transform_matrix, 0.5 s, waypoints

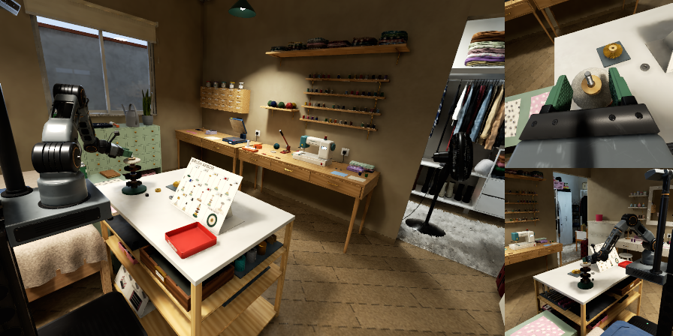R 434 394 1035, 93 -8 -36, -9 -100 0, 60. Base. Camera -70 -1037 1428, 72 62 -31, 67 -74 8
matrix: 0.359 -0.090 0.929 0.434 -0.036 -0.996 -0.083 0.394 0.933 -0.003 -0.361 1.035; gripper: 0.060
base: 0.000 0.000 0.000

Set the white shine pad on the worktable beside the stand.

matrix: 0.358 -0.089 0.930 0.455 -0.036 -0.996 -0.081 0.393 0.933 -0.005 -0.360 1.012; gripper: 0.029
